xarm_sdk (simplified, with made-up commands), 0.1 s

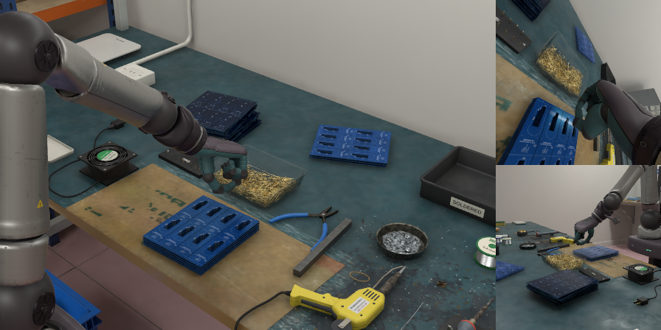R 546 35 61, 0 -34 -94, 99 -11 4, 0, tips 17 40 107, 19 51 108, 6 45 63, -10 42 56, -22 41 51. Base. Camera -263 -746 821, 63 57 -53, 67 -74 -1
arm.set_servo_cartesian([545.6, 34.6, 61.1, 177.5, 19.9, 82.7])
arm.set_gripper_position(0)
arm.move_thumb(16.6, 40.1, 106.5)
arm.move_index(19.3, 50.9, 108.4)
arm.move_middle(6.5, 44.8, 62.7)
arm.move_ring(-10.5, 42.0, 55.9)
arm.move_little(-22.0, 41.4, 50.9)
base.move(0.0, 0.0, 0.0)

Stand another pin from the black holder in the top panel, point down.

arm.set_servo_cartesian([537.7, 4.1, 48.4, 177.8, 20.0, 83.0])
arm.move_thumb(21.6, 62.1, 90.5)
arm.move_index(24.2, 30.0, 90.3)
arm.move_middle(6.5, 44.6, 63.3)
arm.move_ring(-10.7, 42.2, 55.8)
arm.move_little(-21.5, 41.4, 50.7)
base.move(-0.2, 0.0, 0.0)
